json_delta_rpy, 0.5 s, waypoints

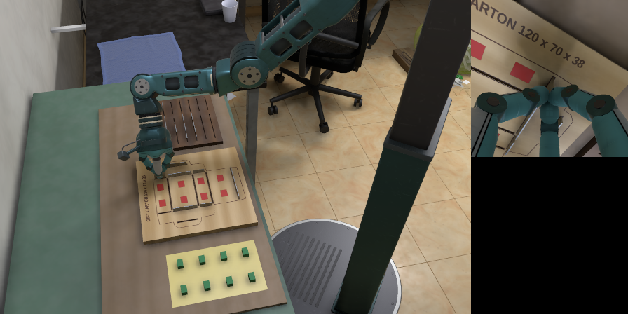R 466 281 51, 0 0 -100, 63 -78 0, 0, tips 0 -10 152, 6 3 151, -6 3 151. Base. Camera -134 980 1016, 33 -62 -71, -89 -46 0

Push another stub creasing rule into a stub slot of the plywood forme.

{"arm": {"position": {"x": 0.2, "y": 0.4, "z": -4.8}, "rotation": {"roll": 0.0, "pitch": -0.1, "yaw": 0.0}, "grip": 0.12, "thumb": {"thumb_x": 0.0, "thumb_y": 20.3, "thumb_z": -12.4}, "index": {"index_x": -23.6, "index_y": -13.5, "index_z": -19.6}, "middle": {"middle_x": 23.6, "middle_y": -13.2, "middle_z": -18.9}}}
